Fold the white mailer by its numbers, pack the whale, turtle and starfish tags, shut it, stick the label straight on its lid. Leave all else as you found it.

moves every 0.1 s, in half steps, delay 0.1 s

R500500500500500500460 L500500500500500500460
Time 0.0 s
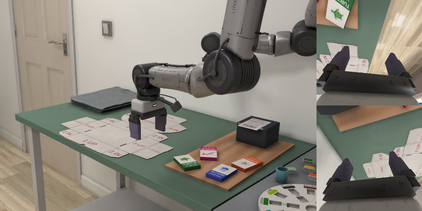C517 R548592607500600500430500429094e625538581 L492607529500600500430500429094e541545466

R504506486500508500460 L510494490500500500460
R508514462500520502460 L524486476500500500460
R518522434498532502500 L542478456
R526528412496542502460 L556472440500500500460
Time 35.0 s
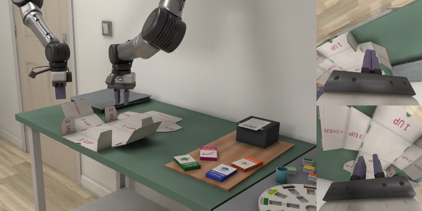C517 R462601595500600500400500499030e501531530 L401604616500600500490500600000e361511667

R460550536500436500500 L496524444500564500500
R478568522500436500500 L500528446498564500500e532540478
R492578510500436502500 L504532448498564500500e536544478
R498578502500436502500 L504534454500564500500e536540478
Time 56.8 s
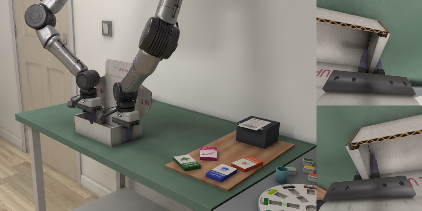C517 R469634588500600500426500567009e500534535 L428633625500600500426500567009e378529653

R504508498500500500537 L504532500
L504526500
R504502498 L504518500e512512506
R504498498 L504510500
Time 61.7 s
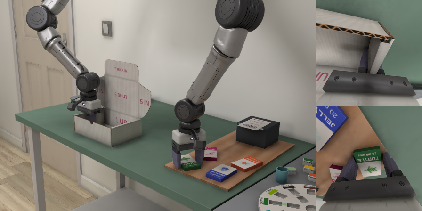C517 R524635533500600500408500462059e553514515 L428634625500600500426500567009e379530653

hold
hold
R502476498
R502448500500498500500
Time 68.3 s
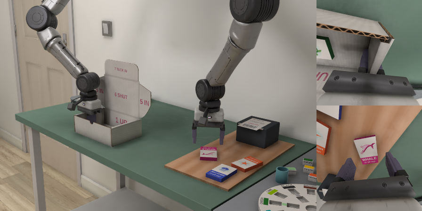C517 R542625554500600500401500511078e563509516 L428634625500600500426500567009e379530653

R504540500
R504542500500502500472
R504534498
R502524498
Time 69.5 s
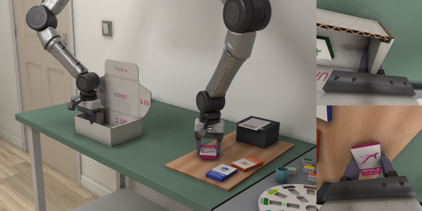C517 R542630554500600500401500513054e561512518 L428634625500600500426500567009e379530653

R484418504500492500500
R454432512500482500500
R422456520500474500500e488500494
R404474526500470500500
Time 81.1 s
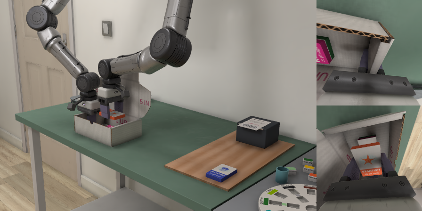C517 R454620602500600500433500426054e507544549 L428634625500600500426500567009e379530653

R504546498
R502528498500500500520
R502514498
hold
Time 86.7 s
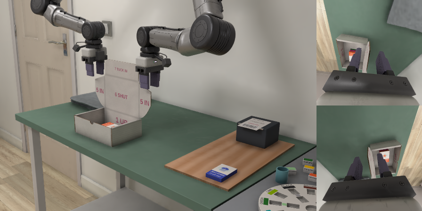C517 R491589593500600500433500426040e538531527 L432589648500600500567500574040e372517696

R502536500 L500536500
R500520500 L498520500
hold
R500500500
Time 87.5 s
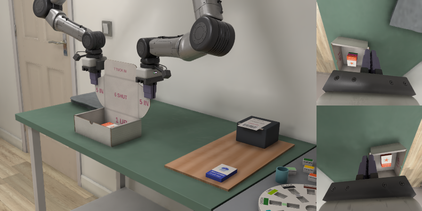C517 R491595593500600500432500426002e537532528 L432595648500600500567500574002e373519696

R480500484500550500500 L486500480500452500500
R472500482500560500500 L484500472500440500500
R470500484500562500500e452484476 L486500470500438500500
R470500488500562502500 L490500468500438502500
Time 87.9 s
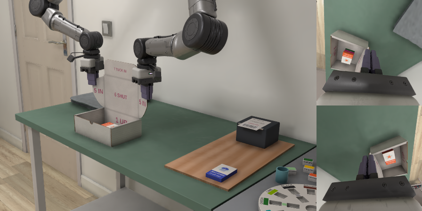C517 R487595590500600500411500455002e528528523 L429595643501600500537500593002e368517688

R470500492498562502500 L496498468500438502500
R468500496498562500500 L498500468500438502500
R468500500500562500500 L502500468500438500500
R468500502500560500500 L506500468500438500500
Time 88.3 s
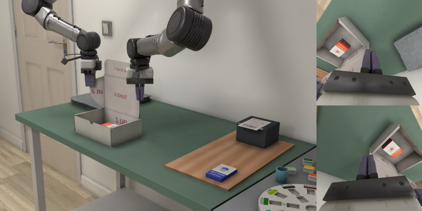C517 R480595589500600500400500500002e515524519 L428595637500600500491500600002e365516676

R468500506500560500500 L510500468500438500500
R470500510500560500500 L512500470500440500500e498498440
R470500514500560500500 L514500472500440500500e500498440
R472502514502558498500 L516502474502442498500e500494436
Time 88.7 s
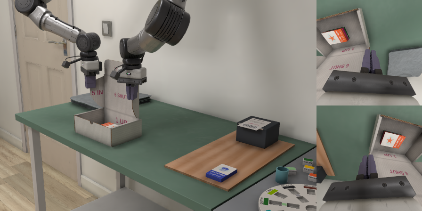C517 R474595590500600500410500545002e500520519 L430595630500600500447500585002e364515662

R472504510508554496500e448480504 L512504474506448494500
R478510498516532488500e482488498 L502510476512468486500
R482518488522510482500e510496492 L490518480520488480500e496486478
R484522482524502478500e510494490 L484522480524498478500e498496496
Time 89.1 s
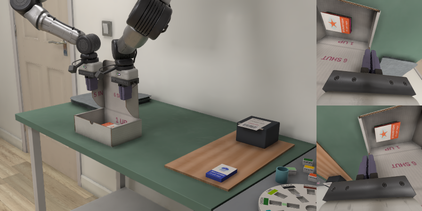C517 R468597591507599508428500570002e494517518 L432597625507599508424500565002e363512652

R484524482526500476500e496490494 L482524482526500478500e504504500
R484526482526500476500e490494500 L482528482526500476500e508512496
R484528482526500476500 L484530484526500476500e512512486
R486530484526500476500 L486530486528500476500e516514476
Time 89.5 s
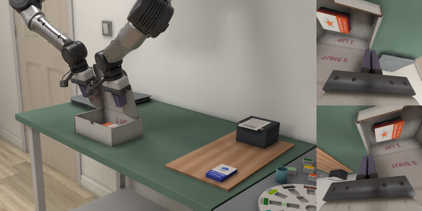C517 R465602587525593527428499570002e493516518 L428602621525593527424501565002e365514650

R486530486526500476500 L488532488526500476500
R490530490526502476500 L490532490524500476500
R492530492524502478500 L492530492524498478500
R494528494522500480500 L494528494522498480500
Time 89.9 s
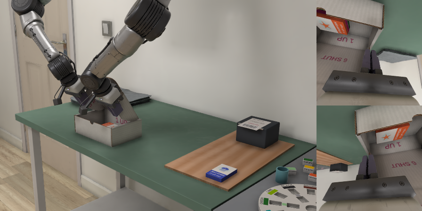C517 R462609584541580544428498569002e491521524 L425609618541580544425502566002e370518645

R496524494520500482500 L496526494518500482500
R498514498512500490500 L498516498512500490500
hold
hold
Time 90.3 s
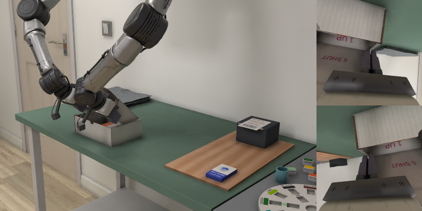C517 R461613583548569553428498569002e490525528 L425613617549569553425502566002e374522642

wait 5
R500498498500500500520
hold
hold
hold
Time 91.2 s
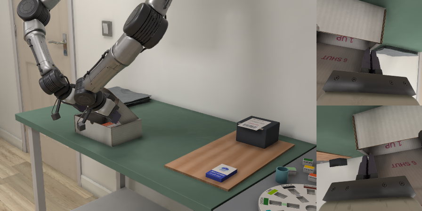C517 R462613583549569553428498569011e490525528 L425613617548570553425502566002e374522642

hold
hold
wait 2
R494500494
R484498482
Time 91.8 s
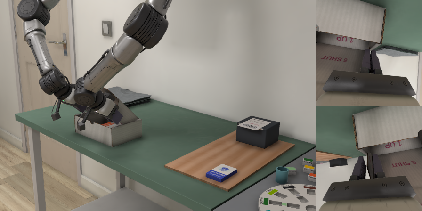C517 R461613583548569553428498569022e490525528 L425613617548570553425502566002e374522642

R478496464
R482494442
R504494430
R534492426498496502500
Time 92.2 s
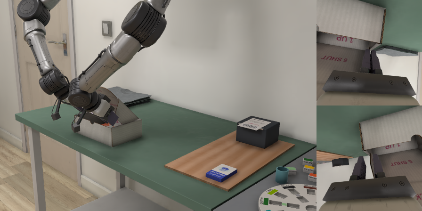C517 R458612574548570553428498569022e490522525 L425613617548570553425502566002e374522642

R562490444492484508540
R580486474482466518540
R584482512476456524540
R576480544476452524540
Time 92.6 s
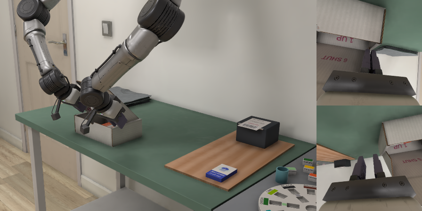C517 R472610564532578553417497556026e512515512 L425613617548570553425502566002e374522642

R564480562478452524540
R558480564480456522540e598502500
R552480560482458520540e616522524
R548484558482460520536e626536544
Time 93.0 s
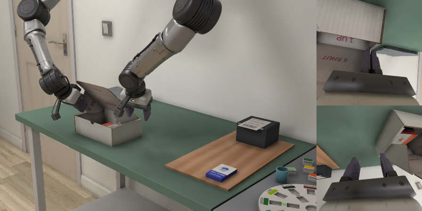C517 R485605577501589545404488527062e534515511 L425613617548570553425502566002e374522642

R548486558480458520500
R526486566476456522500
R498490578474454524500
R466494582474452526500
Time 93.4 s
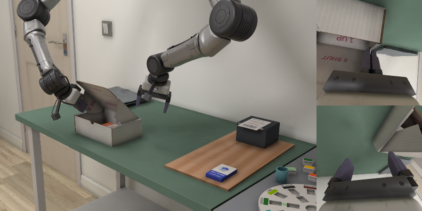C517 R493602591476593526403475499094e556525527 L425613617548570553425502566002e374522642

R446498578474450526500
R434502572474448526500
R430506570474450526500
R426514560474450526500
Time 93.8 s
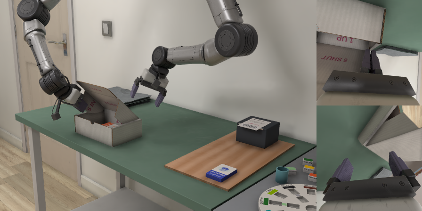C517 R482601607454589496416455471094e557542555 L425613617548570553425502566002e374522642

R418524546474450526500
R422528530474450524500
R430528518474450524500
R446524512478460520500
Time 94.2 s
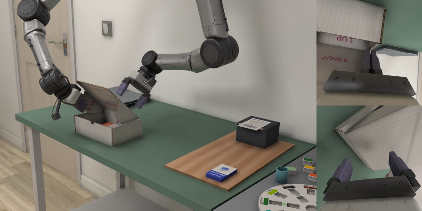C517 R466606616447575460441434454094e545551582 L425613617548570553425502566002e374522642

R462518508486474514500
R476512498492486508500
R484510492 L500502498498500498520
R488508488500498500500
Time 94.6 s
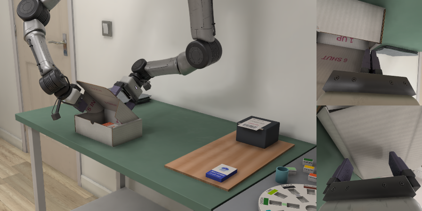C517 R458610616449565444456424452094e538552590 L425613617548570553425502566002e374522642

R490508488 L500500500500500500500
R492506492 L500500500
hold
L494500492
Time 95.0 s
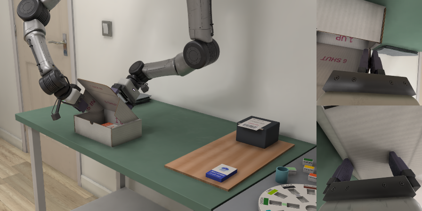C517 R456611615449565444456424451094e537553589 L425613617548569553425502566019e374522642

L480498480
L460496474
L438494478500500500478
L422490502
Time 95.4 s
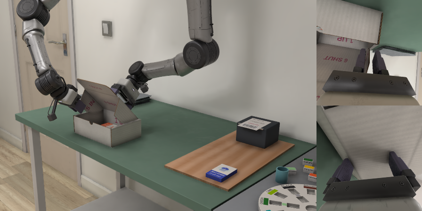C517 R456611614449565444456424452094e536553589 L419613613548569553425502566022e373521640

L416488530
L422472534
L434448508
L448430474
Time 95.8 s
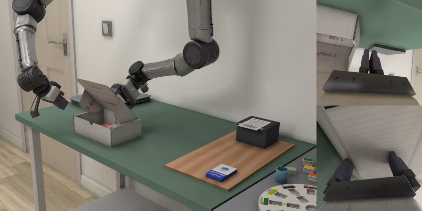C517 R456611615449565444456424451094e537553589 L402608618548569553425502566000e365514647

L464424454e478468502
L484424444e490484502
L502424440e500500500
L526434438500500500500e508506488
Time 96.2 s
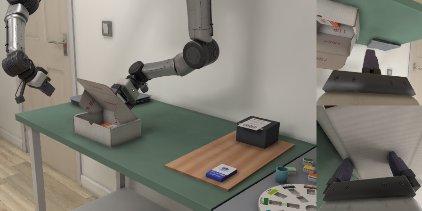C517 R456611614449565444456424451094e536552589 L395591608548570553425502566000e362509647

L554446444
L576458448
L582462450
L586470456
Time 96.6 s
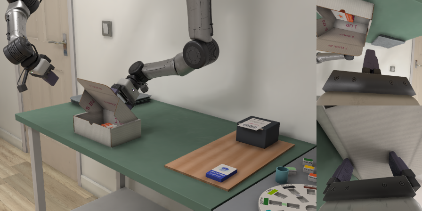C517 R456612614449565444456424451094e536552589 L408580596548570553424502566000e365510640

L590480464
L586494478
L576508492
L560516502
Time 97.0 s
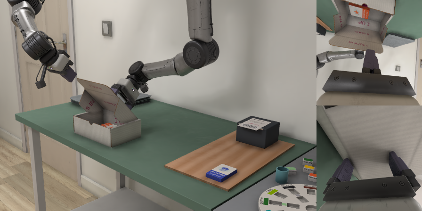C517 R456611614449565444456424452094e536552589 L426577589548570553424502566000e371513632

L542516504
L522510502
L508504502
hold
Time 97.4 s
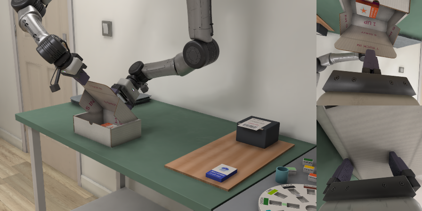C517 R456612614449565444456424451094e536552589 L434579590548570553425502566000e374516631

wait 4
R498502500
hold
hold
L506514508502502502500
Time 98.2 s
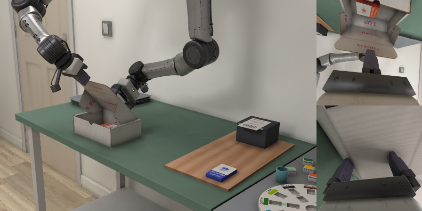C517 R456612614449565444456424451094e536552589 L434579590548570553425502566000e374516631

L510528514504504504500
L506536506
L494538492
L490546488
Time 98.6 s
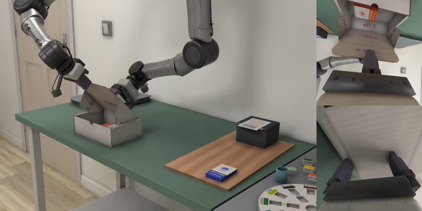C517 R456612615449566444456425451094e536552589 L434585590548569553426500567000e376518630

L492552492
L496560494
L498566498
L506570506
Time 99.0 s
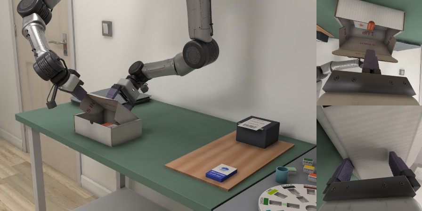C517 R456612615450567445455425451094e537552590 L431596587548569554426500567000e382522627

L510568512498500502500
L518560518496500504500
L522548522492500506500
R496500494502500498500 L522532524486500512500
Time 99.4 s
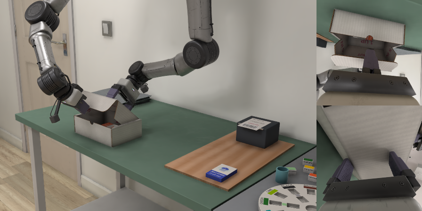C517 R456612615450566445456425451094e536552589 L433608590547572552426500567000e388527627

R496502494506500494500 L520518522482500518500
R494504494508500492500 L516510518478500520500
R494504494510500492500 L514508516476500522500
R494506492514500488500 L510510510478500520500
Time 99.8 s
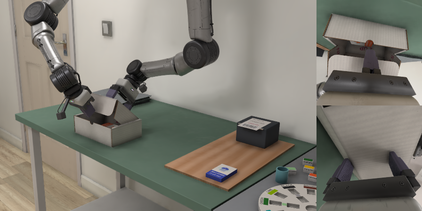C517 R456612614454573449451431446094e536552588 L437611594536585540426500567000e383526632

R494508492518500484500 L506514504478500518500e494504516
R494510492520502482500 L500520500480500518500
R494512492520500480500 L498522498482500516500
R492512492520500480500 L494522494486500512500
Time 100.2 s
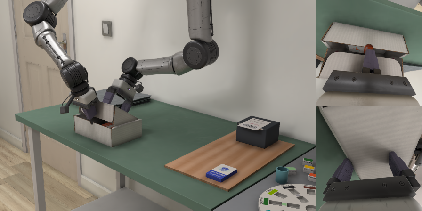C517 R455614613464584460443446438094e536552586 L437615593524593526426500567000e383527634

R494512492520500480500 L492518492490500510500
R494510492520500482500 L488506486494500506500
R494510494520500484500e492502496 L482492480496500504500
R496512494520500482500 L480474478492500506500
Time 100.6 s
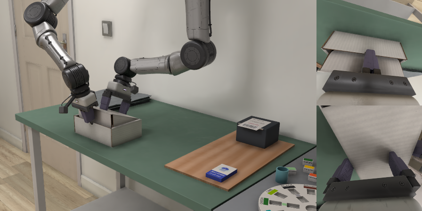C517 R454616612476593473437464431093e534553585 L434616590519596521426500568000e383526633

R496512494520500482500 L484462484486500512500
R498510496516500484500 L496464498482500518500
R498504498512500488500 L510472510482500518500
R504484500 L512484512488500510500
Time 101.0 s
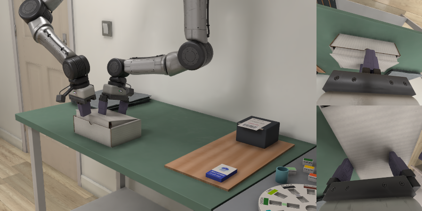C517 R453618612486598484434479428094e531553583 L433609590508599509426500568000e378523635

R510460500 L506494506494500504500
R524438494 L514500514492500508500
R542430484502500498500 L528506528486500514500
R562440468512500490500 L532520532490500510500
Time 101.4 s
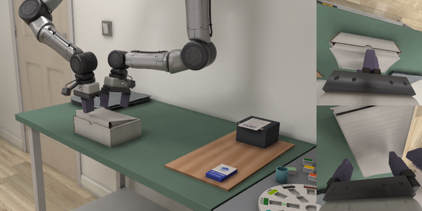C517 R458606610487598486434481427094e537552580 L436609593501600502426500568000e379525637

R576456454520500480460e564484456 L526532526496500504500
R582468442524500476460 L514534512
R586474444528500474460 L506530506
R586478442528500474500 L502524502
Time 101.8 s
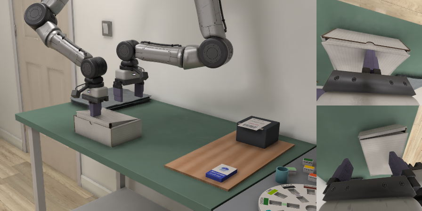C517 R476598600503600504433505426091e551548569 L440615597500600500426500568000e383529638

R588482446528500474460e560466448 L500518502e510510506
R592490452528500474460e560462448 L500516502
R594498456528500474460e552454430 L500518502
R596506458528500474466e548450430 L500516500
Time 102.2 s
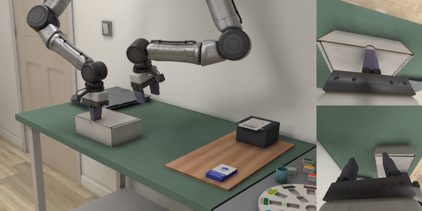C517 R495595589522595524436533430055e563539556 L440619597500600500426500568000e384530639

R598510464528498474500e546450444 L500514500
R598514468528498474500e538448442 L500514500
R598514464528500474500e532450446
R600514464528500474500
